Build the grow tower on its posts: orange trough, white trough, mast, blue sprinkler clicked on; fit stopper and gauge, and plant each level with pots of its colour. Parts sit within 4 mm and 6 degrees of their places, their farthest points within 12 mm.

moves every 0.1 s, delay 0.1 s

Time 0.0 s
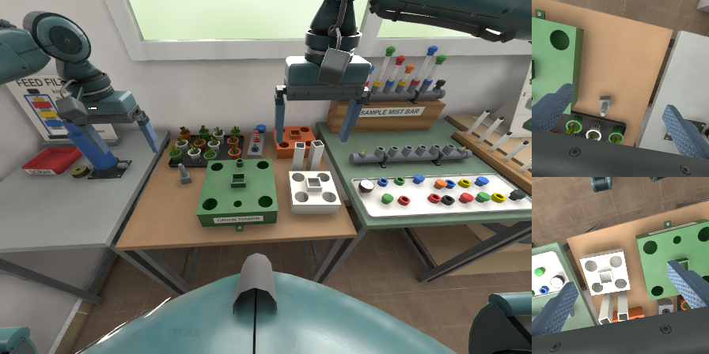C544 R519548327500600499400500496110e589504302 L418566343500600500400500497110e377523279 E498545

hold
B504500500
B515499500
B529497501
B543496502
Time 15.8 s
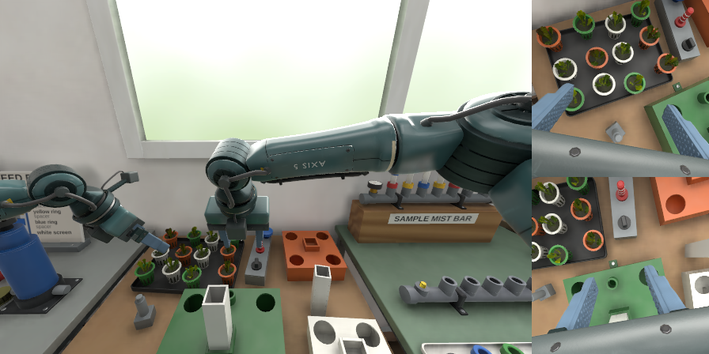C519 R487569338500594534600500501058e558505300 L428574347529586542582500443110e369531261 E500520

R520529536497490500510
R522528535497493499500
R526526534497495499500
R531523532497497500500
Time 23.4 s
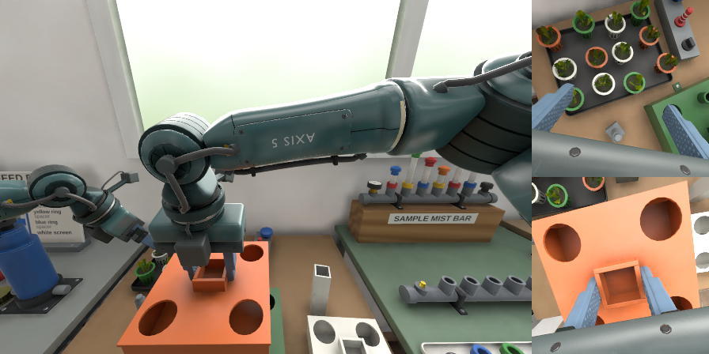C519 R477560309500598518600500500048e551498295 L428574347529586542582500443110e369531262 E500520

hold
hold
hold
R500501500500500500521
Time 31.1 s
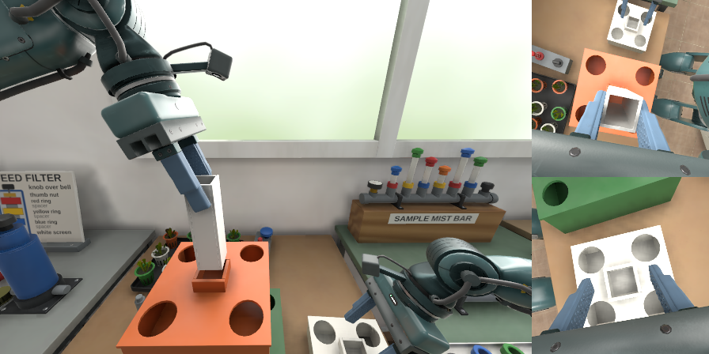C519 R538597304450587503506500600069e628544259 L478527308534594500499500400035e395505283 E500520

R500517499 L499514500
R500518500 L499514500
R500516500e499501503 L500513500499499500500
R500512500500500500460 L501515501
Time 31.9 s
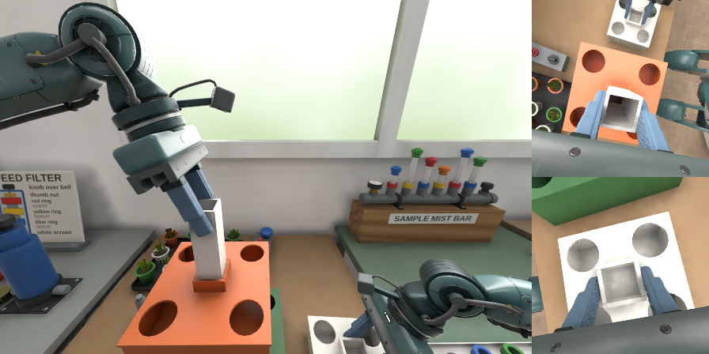C519 R538606304450587503506500600048e627546261 L478536307533594500500500400035e392508283 E500520

R500500501500500500490
R500499501500500500490 L502518501
R500494501500500500490
R500487501 L502516501
R500481501 L501510501
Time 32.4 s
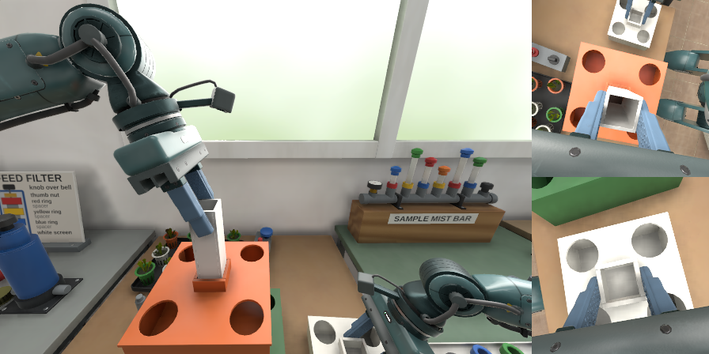C519 R538605304450586503506500600047e627546261 L478536308533594500500500400035e392508283 E500520

R500478500 L500503501
R500480500 L499501501
R500486500 L499501500500500500500
R500493500
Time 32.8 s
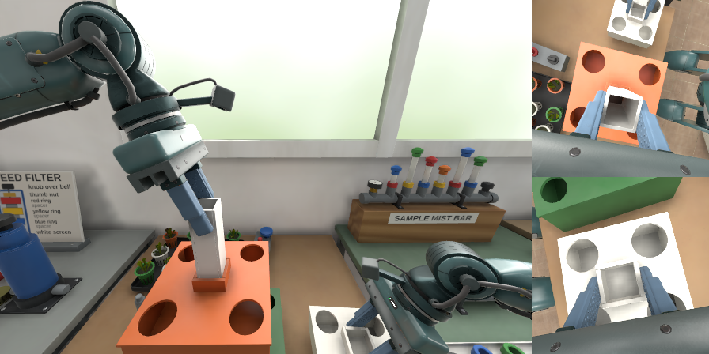C519 R538597303450587503506500600047e628544259 L478535307533594500500500400035e393508283 E500520

R500497500 L500501500
hold
hold
R499489498500497500500 L500501500500500501523
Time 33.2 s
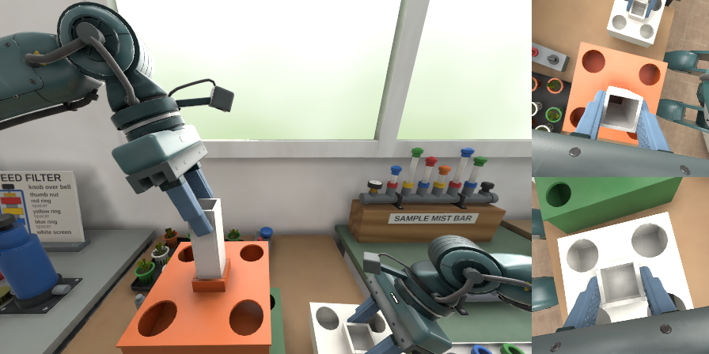C519 R538595303450587503506500600047e628543259 L478535307533594500500500400035e392508283 E500520

R498476495500494500500 L500500500
R497462493500490500500 L500499500500500500500
R496452491500488500500
R495447490500487500500e495483510
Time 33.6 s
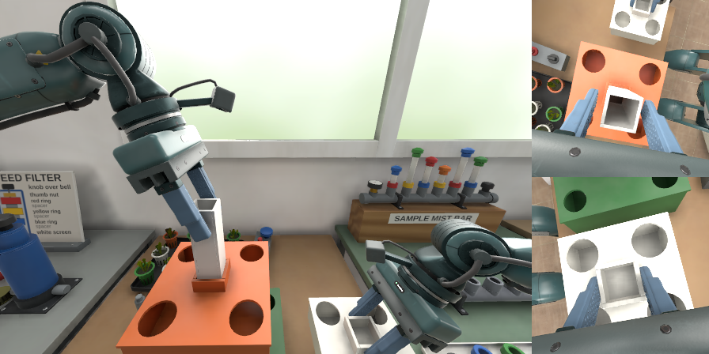C519 R538585301450587498497501600047e627541260 L478535307533595500500500400058e393508283 E500520

R494446490500487500500e493479512
R493445492500487501500e490479515 L495500500500501499500
R492445494500487501500e487478518 L489500500500502498500
R490446498500488500500 L478504500500504497500
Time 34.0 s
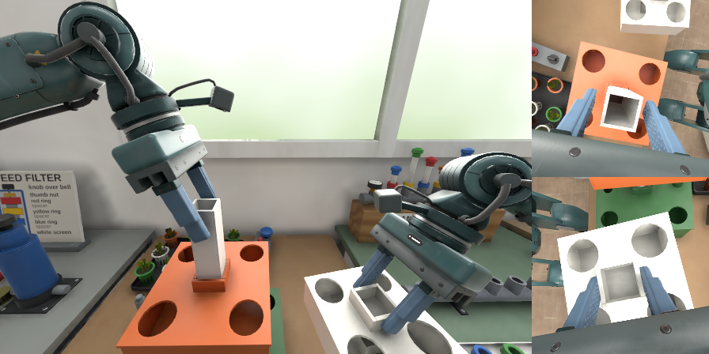C519 R535562297451587488477500597047e624533266 L477535307533594500500500400058e392509282 E500520

R487447501500489500500 L469510500500506496500e474519484
R483449507500491500500 L461517500499508495500e470525479
R479451513500493500500 L457522501499508495500
R474456518500496500500 L456525503500508495500
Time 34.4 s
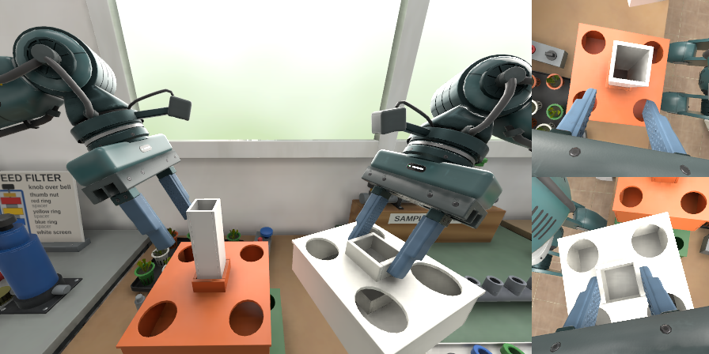C519 R530538298454587480462501592047e615522276 L464539307539592496491499400058e381517276 E500520

R470460522 L458527504500507495500
R466463522501501501500e461473519 L462531508499504496500
R462465519501504501500e460472514 L466534512499501497488
R457468512500508501500e461473509 L471537516499500497500
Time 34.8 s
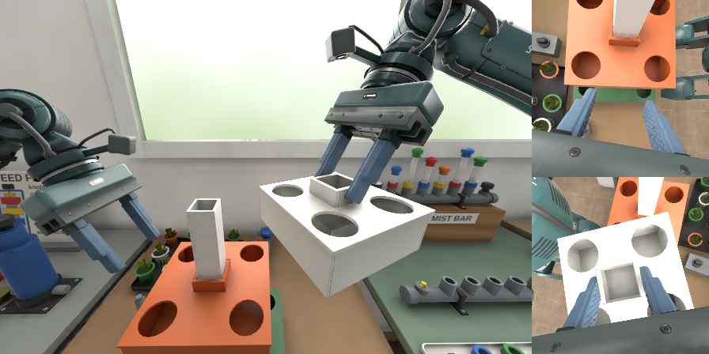C519 R517520307455587479458500591047e598510287 L446551309546588491481499402058e371530265 E500520

R454471505500511500500 L476540519499498497500
R451476499500514500500 L479542520500497497500
R449484495500516501500 L480542519500496497500
R452495494501517501500 L481543520500494497500
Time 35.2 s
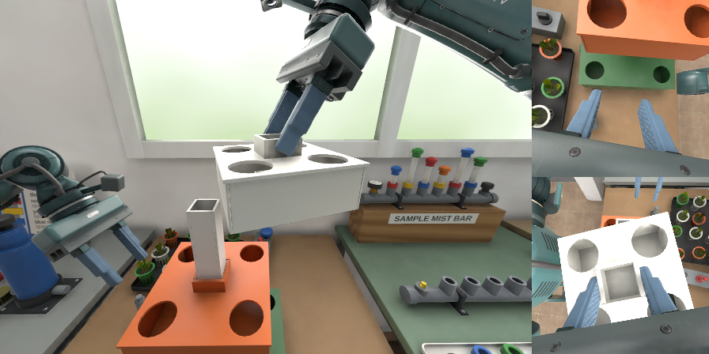C519 R497507310453587486473501596047e581499290 L435569317551586490483499401046e367538260 E500520

R457503495501516500500 L483543520500493497500
R467507496500512500500e483489495 L486540519500493498500
R479507498500509501500 L488536517500493498500
R491504500500505501500 L492527513500494498500
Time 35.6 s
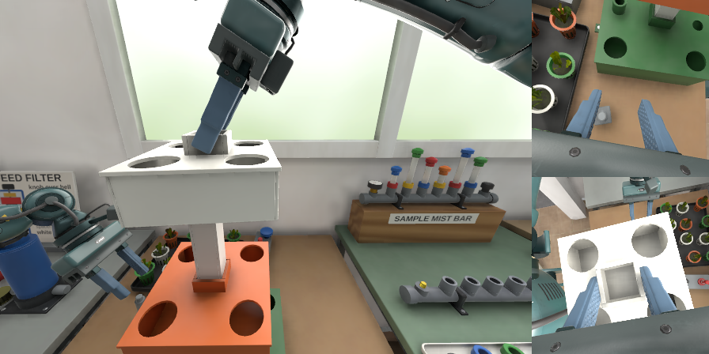C519 R478508308451587498495500600047e570492288 L428587325555583494492498400046e367543260 E500520

R498501500 L494518509500496499500
L497509505
L499503501
hold
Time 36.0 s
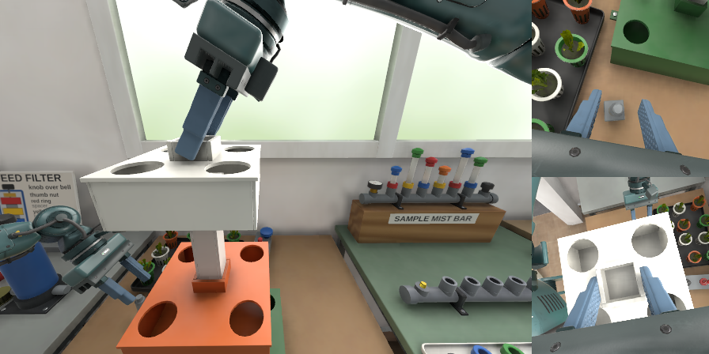C519 R476509308450587500500500600047e569491287 L425596330557582497498498400046e367545260 E500520

L500500500500499500500
R500500500
hold
hold
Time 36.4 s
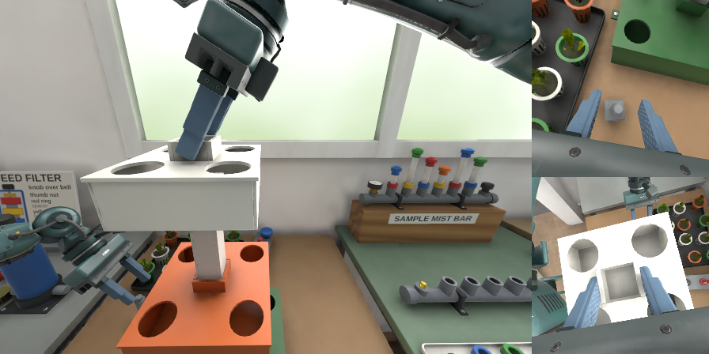C519 R476509308450587500499500600047e569491287 L425596330557582498499498400046e367545260 E500520

hold
L500499499
hold
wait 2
R500505500 L500509500e499499501
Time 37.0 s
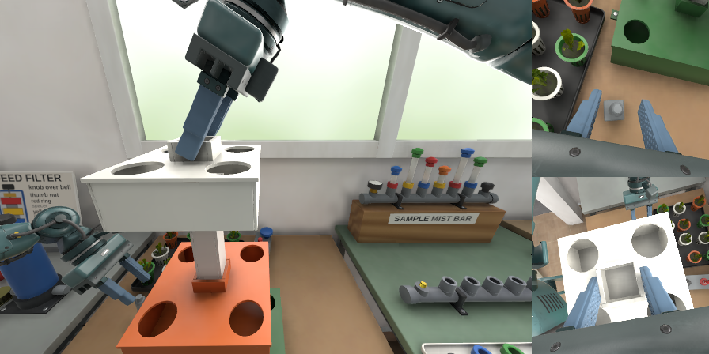C519 R476509308450587500499500600047e569491288 L425596330557582498499498400046e367545260 E500520

R500511500 L500519500e500501501
R500514500 L500525500e501503502
R500513500 L500527499
R500512500 L499523499
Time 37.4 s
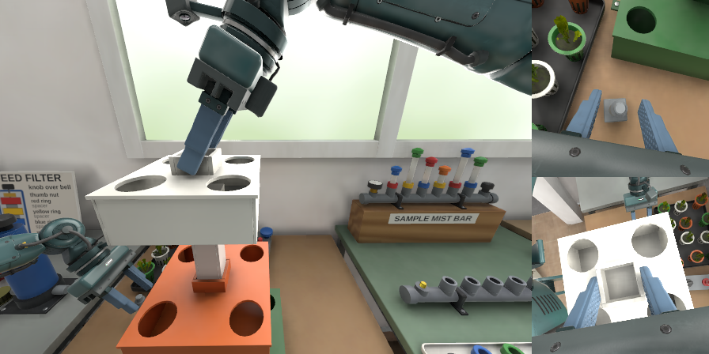C519 R476513308450586500499500600047e570493288 L425604329558582498499498400046e367546261 E500520

R500515500 L499517500500501501460
R499516500 L500509501500501500460
R498516500499499498500 L500503501500499500460
R497516500499500497500 L500500500500499500463
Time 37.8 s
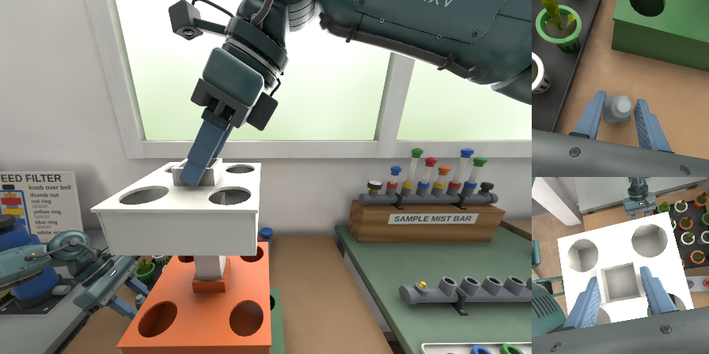C519 R476517308449586500500499600047e572494289 L425611329557582497498498400032e368548262 E500520

R497516500499500497500
R497516501
R497516501 L500499501
L500494501
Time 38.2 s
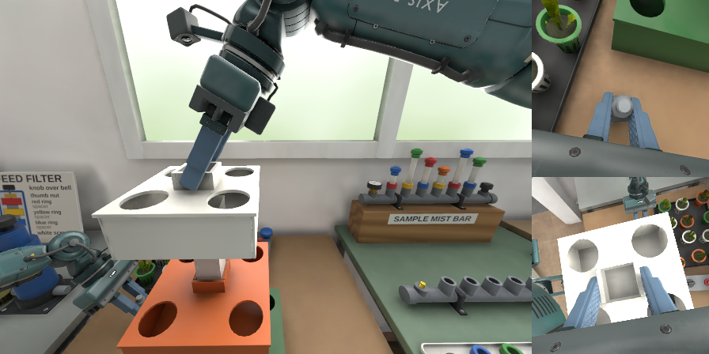C519 R475517308450587500500500600047e571494290 L425611329557582498499498400020e368548262 E500520

R498515501 L500487501
R499509501 L499482501
R500502501500500500500 L499480501500500500500
R501501500 L500482501
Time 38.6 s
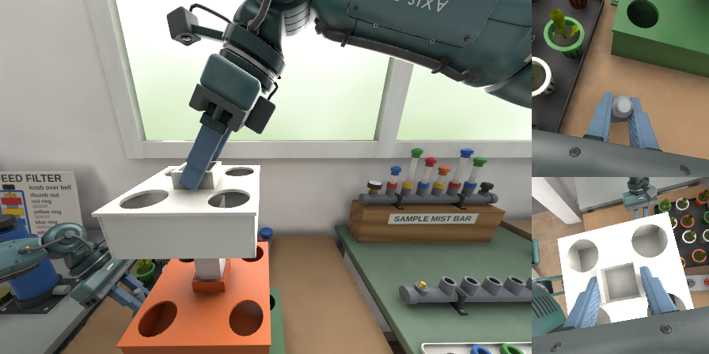C519 R475517308450587500500500600047e571494290 L425605329557582498499498400020e367546261 E500520

L500486500
L500492499
hold
hold
